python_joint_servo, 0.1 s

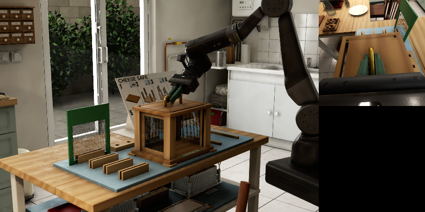R joints -36 27 84 61 63 82, 390 416 230, -25 79 -57, 95 30 0, 12. Torso joints 460. Base. Camera -988 1237 535, 85 -48 -20, -49 -87 0
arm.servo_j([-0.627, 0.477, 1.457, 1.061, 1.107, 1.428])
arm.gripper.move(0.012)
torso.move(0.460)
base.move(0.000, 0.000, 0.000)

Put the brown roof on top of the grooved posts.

arm.servo_j([-0.629, 0.476, 1.461, 1.056, 1.100, 1.426])
arm.gripper.move(0.032)
